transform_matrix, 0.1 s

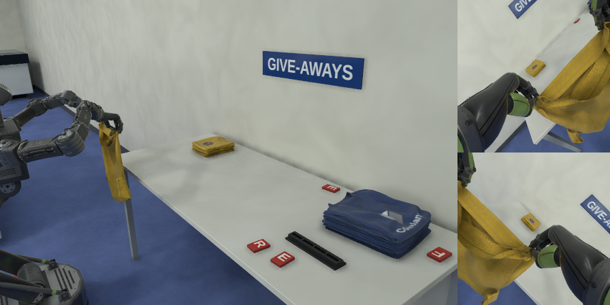R 534 -135 293, 29 10 -95, 90 30 30, 0, tips 17 52 120, 23 60 126, 3 55 125, -13 50 122, -27 52 109. L 532 133 285, 27 -10 -96, -91 30 -29, 0, tips 15 -49 120, 21 -60 126, 4 -57 125, -12 -51 122, -27 -53 110. Base. Camera -12 -2032 828, 52 79 -34, 83 -56 -3
right matrix: -0.318 0.904 0.285 0.534 0.948 0.302 0.098 -0.135 0.003 0.302 -0.953 0.293; gripper: 0.000; thumb: 0.017 0.052 0.120; index: 0.023 0.060 0.126; middle: 0.003 0.055 0.125; ring: -0.013 0.050 0.122; little: -0.027 0.052 0.109
left matrix: -0.313 -0.911 0.268 0.532 -0.950 0.297 -0.101 0.133 0.013 -0.287 -0.958 0.285; gripper: 0.000; thumb: 0.015 -0.049 0.120; index: 0.021 -0.060 0.126; middle: 0.004 -0.057 0.125; ring: -0.012 -0.051 0.122; little: -0.027 -0.053 0.110
base: 0.000 0.000 0.000

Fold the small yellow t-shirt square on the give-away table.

right matrix: -0.318 0.911 0.263 0.541 0.948 0.305 0.089 -0.135 0.001 0.278 -0.961 0.249; thumb: 0.022 0.081 0.099; index: 0.019 0.030 0.112; middle: 0.005 0.043 0.119
left matrix: -0.313 -0.916 0.251 0.538 -0.950 0.299 -0.093 0.134 0.010 -0.268 -0.963 0.243; thumb: 0.021 -0.079 0.100; index: 0.020 -0.032 0.113; middle: 0.005 -0.044 0.119; ring: -0.012 -0.052 0.122
